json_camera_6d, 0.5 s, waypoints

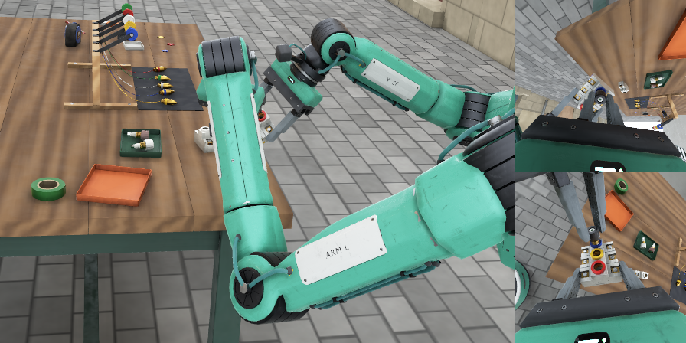R 6 -98 1376, -65 69 31, -59 -72 37, 70. L -39 -91 1315, 7 42 91, -93 -30 21, 22. Camera 657, 9 -90 -43
{"right": {"position": [0.006, -0.098, 1.376], "rotation": [-0.480, -0.053, -0.876, -0.589, -0.721, 0.366], "gripper": 0.070}, "left": {"position": [-0.039, -0.091, 1.315], "rotation": [-0.357, 0.859, -0.368, -0.932, -0.297, 0.209], "gripper": 0.022}}

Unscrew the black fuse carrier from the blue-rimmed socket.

{"right": {"position": [0.007, -0.094, 1.385], "rotation": [-0.478, -0.054, -0.877, -0.588, -0.722, 0.365], "gripper": 0.058}, "left": {"position": [-0.041, -0.100, 1.295], "rotation": [-0.369, 0.854, -0.367, -0.927, -0.310, 0.212], "gripper": 0.013}}
